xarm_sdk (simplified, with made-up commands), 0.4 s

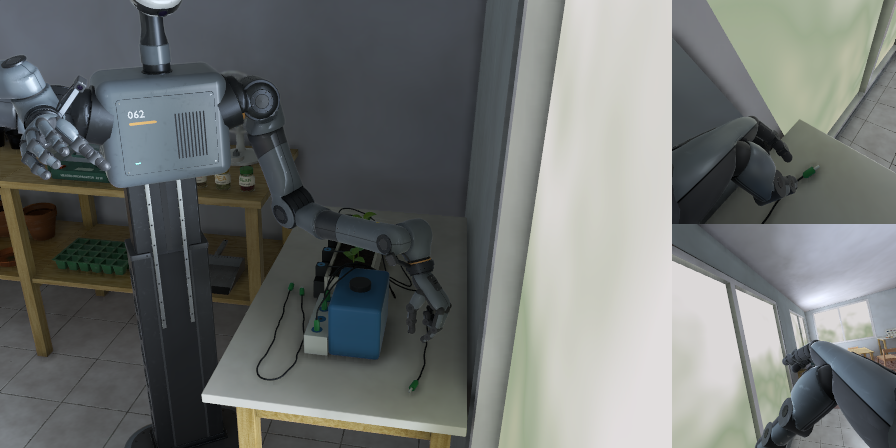R 505 -207 636, 72 51 -47, 69 -58 44, 96, tips 17 -13 122, 29 106 123, 6 107 125, -18 107 121. L 522 446 135, -3 -32 -95, -84 -51 20, 9, tips 16 -29 123, 25 -64 125, 6 -44 75, -13 -40 67. Base. Camera 1576 -243 997, -82 37 -43, 41 91 1
right.set_servo_cartesian([504.6, -206.9, 636.3, 137.3, -49.9, 85.3])
right.set_gripper_position(850)
right.move_thumb(16.8, -12.7, 121.9)
right.move_index(29.1, 106.0, 123.5)
right.move_middle(5.6, 107.0, 124.6)
right.move_ring(-18.0, 106.8, 121.1)
left.set_servo_cartesian([521.7, 446.3, 134.9, 168.2, -14.5, -55.5])
left.set_gripper_position(78)
left.move_thumb(16.5, -28.6, 123.4)
left.move_index(25.1, -64.1, 124.5)
left.move_middle(5.6, -43.7, 74.8)
left.move_ring(-13.1, -40.3, 66.5)
base.move(0.0, 0.0, 0.0)

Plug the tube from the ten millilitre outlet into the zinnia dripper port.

right.set_servo_cartesian([504.3, -206.8, 636.5, 137.3, -49.9, 85.3])
left.set_servo_cartesian([535.5, 464.1, 71.5, 171.6, -29.3, -48.4])
left.set_gripper_position(75)
left.move_thumb(16.3, -28.9, 123.5)
left.move_index(24.7, -64.1, 124.5)
left.move_middle(5.6, -43.7, 74.2)
left.move_ring(-13.1, -40.3, 66.6)
